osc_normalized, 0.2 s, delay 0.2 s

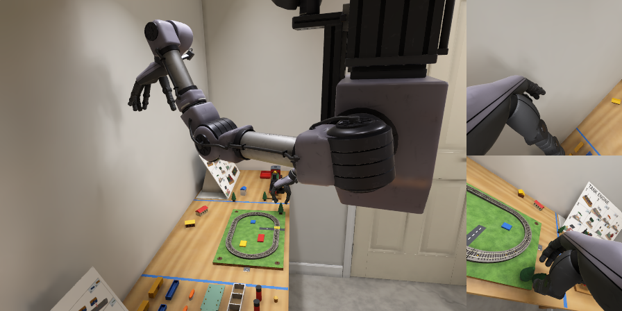R 369 -583 935, 2 3 -100, 100 -5 1, 34, tips 15 22 124, 23 71 125, 5 71 125, -11 40 66, -27 37 59. L 623 -33 1484, 0 0 -100, -100 0 0, 96, tips 15 12 123, 26 -105 124, 5 -106 125, -16 -106 122, -40 -102 103. Base. Camera 44 719 1606, 38 -87 -30, -92 -39 -5

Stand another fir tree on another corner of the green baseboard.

[0.001, -0.003, 0.002, 0.000, 0.000, 0.000, 0.29, 0.000, 0.000, 0.000, 0.000, 0.000, 0.000, 0.000, 0.000, 0.000, 0.000, 0.000, 0.000, 0.000, 0.000, 0.000, 0.000, 0.000, 0.000, 0.000, 0.000, 0.000, -1.00, 0.000, 0.000, 0.000, 0.000, 0.000, 0.000, 0.000, 0.000, 0.000, 0.000, 0.000, 0.000, 0.000, 0.000, 0.000, 0.000, 0.000, 0.000]
